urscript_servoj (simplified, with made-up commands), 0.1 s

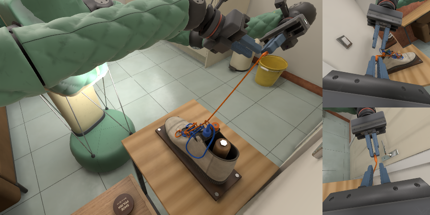R joints 112 28 -98 106 -124 51 7, 857 101 329, 75 43 -49, 62 -22 75, 19. L joints 67 33 -38 77 -47 81 -106, 891 151 317, -18 -97 -13, -62 22 -75, 8. Torso joints 496. Camera 905 -391 582, -40 55 -73, 83 56 -4
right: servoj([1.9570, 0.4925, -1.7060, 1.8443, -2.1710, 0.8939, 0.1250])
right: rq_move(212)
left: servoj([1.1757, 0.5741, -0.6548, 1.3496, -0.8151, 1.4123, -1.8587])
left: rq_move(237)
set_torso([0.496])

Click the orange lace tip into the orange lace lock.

right: servoj([1.9478, 0.4770, -1.6988, 1.8077, -2.1712, 0.8267, 0.1052])
left: servoj([1.1931, 0.5761, -0.6498, 1.3300, -0.8083, 1.4302, -1.8537])
left: rq_move(255)
